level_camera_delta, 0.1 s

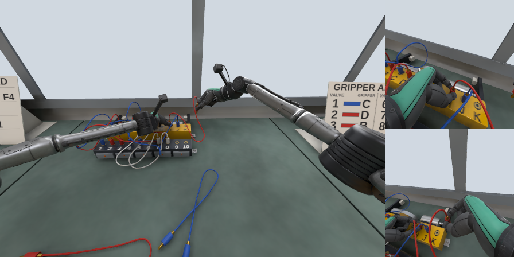R 26 279 569, -69 72 -2, -4 -1 100, 3, tips 15 34 124, 16 58 125, 6 45 63, -10 43 56, -22 42 51. L -111 354 542, 52 69 50, 65 7 -76, 1, tips 17 -35 124, 16 -58 126, 6 -45 63, -10 -43 56, -22 -42 51. Base. Camera 430, 1 58 82, 100 -1 0

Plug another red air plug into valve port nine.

R500501502500500500498t502515495i502486495m500500501r500500500l500500500 L501510500498500500499t502465482i507535480m500500500r500500500l500500500 B500500500
